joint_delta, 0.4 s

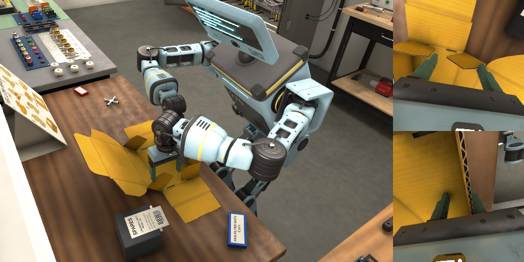R joints 125 17 -97 106 89 -70 -2, 447 27 816, 2 21 -98, -100 0 -2, 40. L joints 127 32 -88 89 93 -94 -32, 567 157 888, 2 0 -100, 100 0 2, 85. Torso joints 316. Base. Camera 904 826 1688, -43 -64 -63, -85 52 5

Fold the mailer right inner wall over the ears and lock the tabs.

R486497494483505505484501 L495539510608510492568499
